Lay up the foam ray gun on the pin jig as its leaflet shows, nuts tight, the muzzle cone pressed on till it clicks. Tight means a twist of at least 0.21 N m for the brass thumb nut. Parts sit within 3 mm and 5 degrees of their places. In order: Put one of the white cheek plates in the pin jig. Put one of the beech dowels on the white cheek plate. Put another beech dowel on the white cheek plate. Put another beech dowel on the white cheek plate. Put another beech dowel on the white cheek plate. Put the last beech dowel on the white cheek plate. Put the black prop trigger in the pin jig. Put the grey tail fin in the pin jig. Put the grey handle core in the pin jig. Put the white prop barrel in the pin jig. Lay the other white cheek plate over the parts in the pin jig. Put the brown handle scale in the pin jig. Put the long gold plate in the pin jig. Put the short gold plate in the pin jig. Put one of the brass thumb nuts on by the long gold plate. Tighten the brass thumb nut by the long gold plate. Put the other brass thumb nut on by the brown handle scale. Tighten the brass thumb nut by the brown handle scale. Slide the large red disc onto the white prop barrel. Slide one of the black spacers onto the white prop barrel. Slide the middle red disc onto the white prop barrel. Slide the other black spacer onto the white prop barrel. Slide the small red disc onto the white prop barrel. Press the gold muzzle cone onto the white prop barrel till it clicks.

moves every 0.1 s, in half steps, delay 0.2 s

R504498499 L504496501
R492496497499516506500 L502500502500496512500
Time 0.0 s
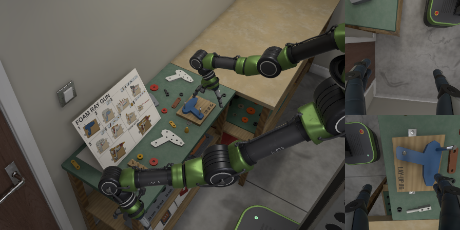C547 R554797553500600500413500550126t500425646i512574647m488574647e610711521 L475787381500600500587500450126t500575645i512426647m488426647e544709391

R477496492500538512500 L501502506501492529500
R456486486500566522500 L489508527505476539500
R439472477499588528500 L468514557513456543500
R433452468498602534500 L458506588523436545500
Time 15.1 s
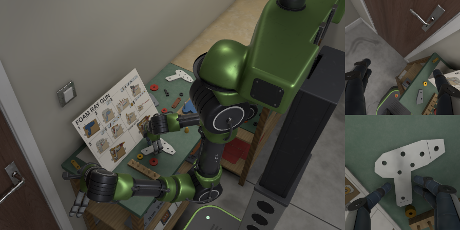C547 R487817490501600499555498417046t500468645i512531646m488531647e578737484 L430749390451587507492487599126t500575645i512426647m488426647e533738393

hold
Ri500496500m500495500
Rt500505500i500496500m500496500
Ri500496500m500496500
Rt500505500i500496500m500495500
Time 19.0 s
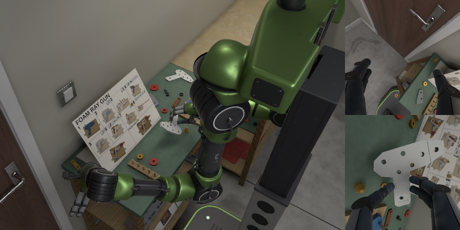C547 R515794517430570515431429512030t500475645i512523646m488522647e619734473 L430749390451587507492487599126t500575645i512426647m488426647e533738393

R544478540457602505500
R543482544457602503500
R543484546457600501500
R542488550456600498500
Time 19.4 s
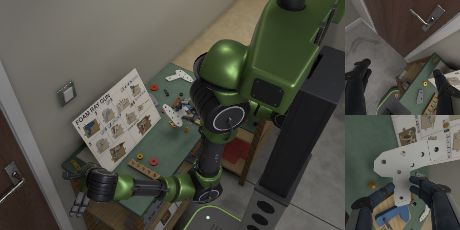C547 R522790525444575536457437565030t500475645i512523646m488522647e618734470 L430749390451587507492487599126t500575645i512426647m488426647e533738393

R541494554454600496500
R541500556452598494500
R543506558449596491500
R540512560447594491500
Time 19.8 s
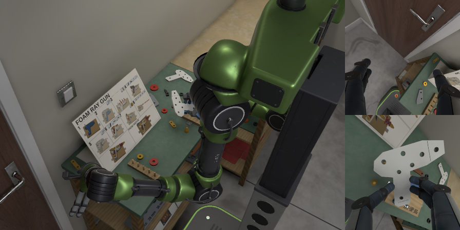C547 R530789534469586541505459591030t500475645i512523646m488522647e611736470 L430749390451587507492487599126t500575645i512426647m488426647e533738393

R538516561445592488500
R532520550446580486500
R524520539452564485500
R513514520467540490500
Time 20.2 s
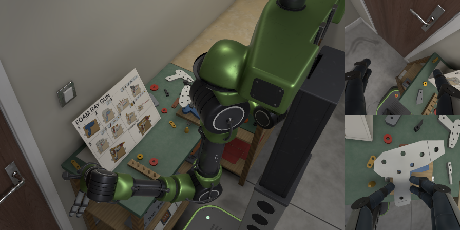C547 R537792543493597521553486583030t500475645i512523646m488522647e600738478 L430749390451587507492487599126t500575645i512426647m488426647e533738393

R507506509
hold
hold
hold
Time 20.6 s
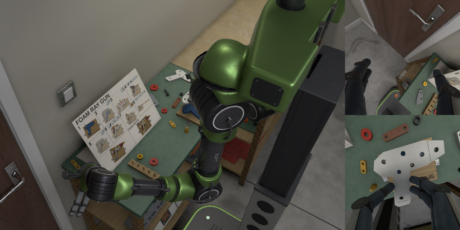C547 R539794547501600504571497571030t500475645i512523646m488522647e596738483 L430749391451587507492487599126t500575645i512426647m488426647e533738393

hold
R502504498500500500500
R504508499498500498500
R505512497
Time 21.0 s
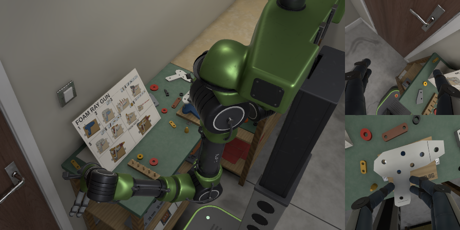C547 R539794547501600504571497571030t500475645i512523646m488522647e596738483 L430749390451587507492487599126t500575645i512426647m488426647e533738393

R504510499
R502508498
hold
hold
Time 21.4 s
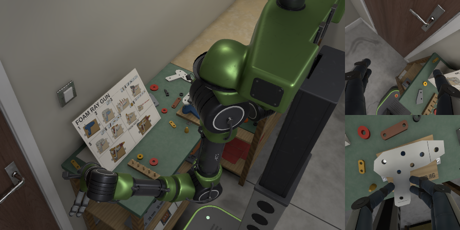C547 R540796547502600503571496571030t500475645i512523646m488522647e596738484 L430749390451587507492487599126t500575645i512426647m488426647e533738393

hold
R502504500495500503500
R504510503491500507500
R504514503491502507500
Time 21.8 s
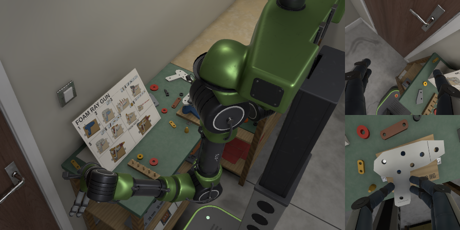C547 R540796546502600503571497571030t500475645i512523646m488522647e596738484 L430749390451587507492487599126t500575645i512426647m488426647e533738393

R504514503
R502512500498500502500
R502510500
R502506500
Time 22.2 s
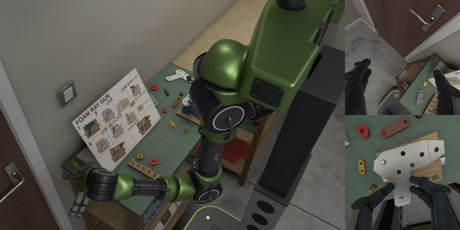C547 R540799547499600498571502570030t500475645i512523646m488522647e595738485 L430749391451587507492487599126t500575645i512426647m488426647e533738393

hold
hold
hold
R500506498505500497500
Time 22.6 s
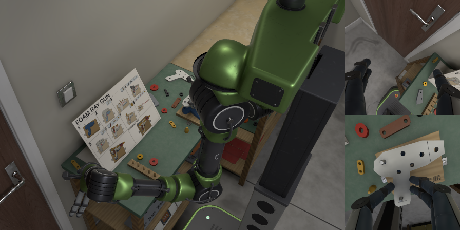C547 R540800547499600498571502570030t500475645i512523646m488522646e595738485 L430749390451587507492487599126t500575645i512426647m488426647e533738393

R501512496509500493500
R501520496509500495500
R501524496
R500528498
R500530498
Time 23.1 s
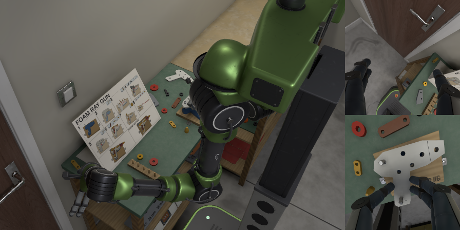C547 R540803547502600502571497570030t500475645i512523646m488522646e595738484 L430749390451587507492487599126t500575645i512426647m488426647e533738393

R502528498
R502524498
hold
R502506498
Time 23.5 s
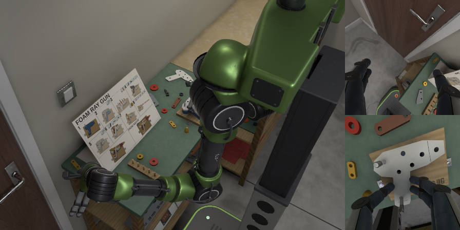C547 R539808547502600502571497570030t500475645i512523646m488522646e595738484 L430749391451587507492487599126t500575645i512426647m488426647e533738393

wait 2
Rt500507498i500494498m500494498
Rt500499500i500499500m500499500
Rt500498500i500501500m500501500
Rt500497500i500503500m500503500
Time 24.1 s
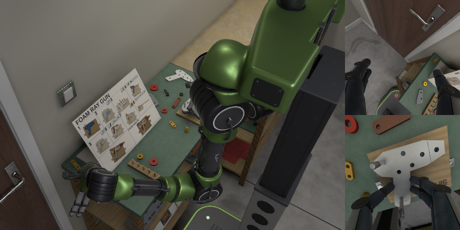C547 R540809547501600502571497570032t500474645i512524646m488523646e595738485 L430749390451587507492487599126t500575645i512426647m488426647e533738393

Rt500497500i500504500m500504500
hold
Ri500503500m500504500
hold
R502492500i500502500
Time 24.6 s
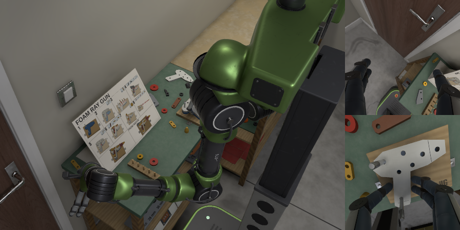C547 R540809546501600502571497570040t500470645i512528646m488527647e595738484 L430749390451587507492487599126t500575645i512426647m488426647e533738393

R502480500
R500466500t500499500m500501500
R500454500
R502458498
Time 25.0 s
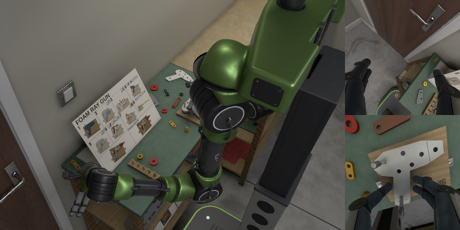C547 R540806547501600502571497570042t500470645i512529646m488529647e595738484 L430749390451587507492487599126t500575645i512426647m488426647e533738393

R502474498
hold
hold
hold
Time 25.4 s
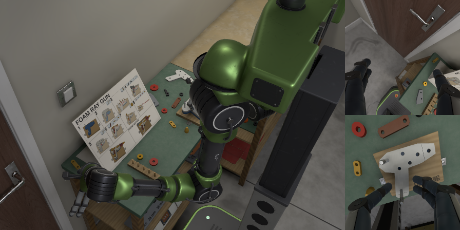C547 R540801546501600502571497570043t500470645i512529646m488529647e596738484 L430749390451587507492487599126t500575645i512426647m488426647e533738393

R493476493500494498500t500507500i500492500m500492500
R483456479502488498500t500511500i500489500m500488500
R460446452503478496500t500511501i500489501m500488500
R440452425503472494500t500501500i500499500m500498500
R430464402503466494500t500506498i500495498m500495498
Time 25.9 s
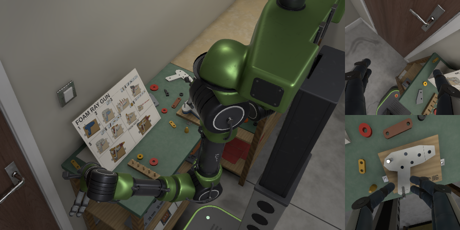C547 R536796543502600504566496575024t500479645i512520647m488520647e596738483 L430749391451587507492487599126t500575645i512426647m488426647e533738393

R428478390503464494500t500502500i500498500m500498500
R434492381503464494500t500507499i500494499m500494499
R438500378503464494500t500510497i500491498m500492498
R445508375503464494500t500500501i500499501m500500501
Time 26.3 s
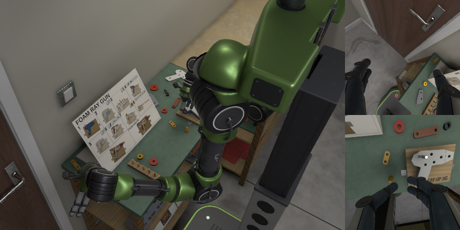C547 R524791526506600507550491586016t500483645i512517646m488516646e597738483 L430749390451587507492487599126t500575645i512426647m488426647e533738393

R449516373503462494500i500502501m500503501
R451520372501464494500
R453524372501464496500
R456526370501466496500
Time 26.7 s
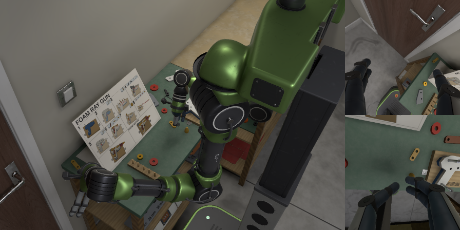C547 R515793504508599511529487595014t500484645i512515646m488515646e596738485 L430749390451587507492487599126t500575645i512426647m488426647e533738393

R456526370501466496500
R453526372503468496500
R451526374503468496500
R449524375501470496500
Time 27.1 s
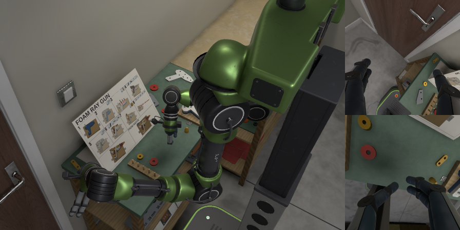C547 R507798483508599515509484598016t500483646i512516646m488516646e590738486 L430749390451587507492487599126t500575645i512426647m488426647e533738393

R446522379501472496500
R448520391501474496500
R452518404501476496500
R460518424501478496500
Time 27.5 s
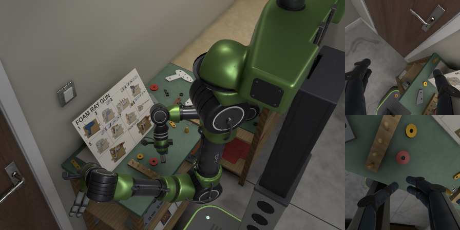C547 R498802462509598518492482598016t500483646i512516646m488516646e576737483 L430749390451587507492487599126t500575645i512426647m488426647e533738393

R469516444500480498500
R483512467
R493506484498494500500
hold
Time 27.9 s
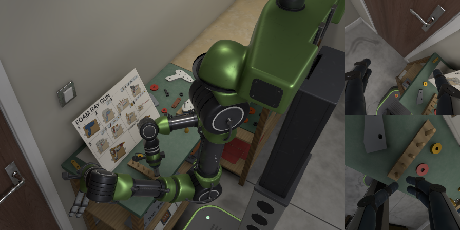C547 R491805451508598520480482596016t500483646i512516646m488516646e566734478 L430750390451587507492487599126t500575645i512426647m488426647e533738393

hold
hold
hold
R504512501
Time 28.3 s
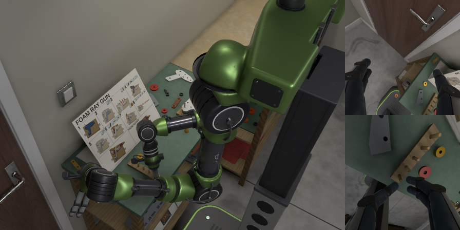C547 R491805450508598520479482596016t500483646i512516646m488516646e565733478 L430749390451587507492487599126t500575645i512426647m488426647e534738393

R506524499
R506528499
R506524499
R504514501
hold
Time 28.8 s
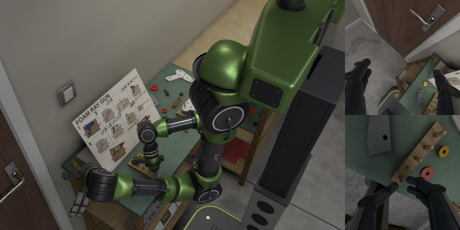C547 R491809450508598520479482596016t500483646i512516646m488516646e565733478 L430749390451587507492487599126t500575645i512426647m488426647e533738393

hold
hold
Rt500504500i500496500m500496500
Rt500505500m500495500
Rt500505500i500495500
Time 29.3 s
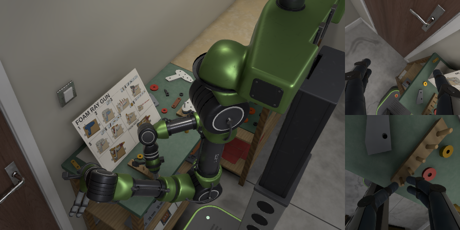C547 R492810450508598520479482596014t500484646i512515646m488515646e565733478 L430749390451587507492487599126t500575645i512426647m488426647e533738393

Rt500505500i500495500m500495500
Rt500505500i500495500m500495500
Rt500505500i500495500m500495500
Rt500500499i500500499m500495500
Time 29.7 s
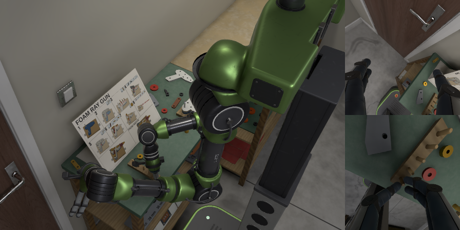C547 R492810450508598520479482596002t500490646i512510647m488509647e565733478 L430749390451587507492487599126t500575645i512426647m488426647e533738393

Rt500503499i500497499m500499500
R502498500t500504498m500500499
R502492500i500496499m500500499
R502484500
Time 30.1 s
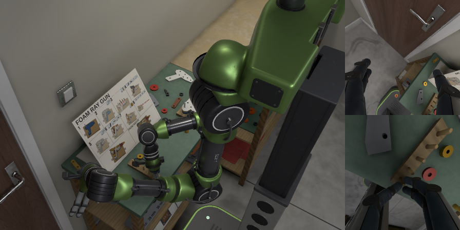C547 R492810450508598520479482596000t500491645i512510647m488506646e565733478 L430749390451587507492487599126t500575645i512426647m488426647e533738393

R502478500i500495498
R504476501
R504466501
R502460500
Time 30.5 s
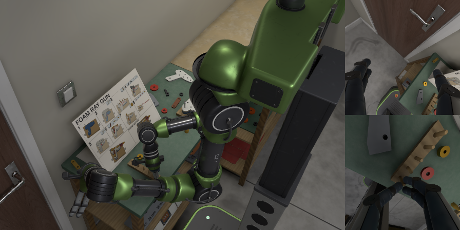C547 R491807450508598520479483596000t500492645i512510647m488506646e565733478 L430749390451587507492487599126t500575645i512426647m488426647e533738393

R502466500
hold
hold
hold
